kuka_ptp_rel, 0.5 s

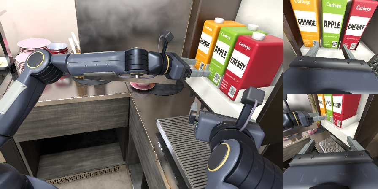R joints -33 -41 -29 109 -18 37 -23, 381 -374 413, 94 19 -29, 20 -98 0, 110. L joints -19 57 59 63 74 -32 -128, 589 -268 423, 70 -70 -14, -71 -71 0, 77. Torso joints 535. Camera -23 -356 688, 75 36 -56, 48 -87 8

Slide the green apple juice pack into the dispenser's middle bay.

R: PTP_REL {A1 -0.17, A2 0.03, A3 -0.26, A4 -0.07, A5 0.01, A6 -0.03, A7 -0.12}
L: PTP_REL {A1 5.71, A2 -8.16, A3 1.71, A4 12.23, A5 -1.52, A6 -1.12, A7 7.90}
L: GRIP(109.7)
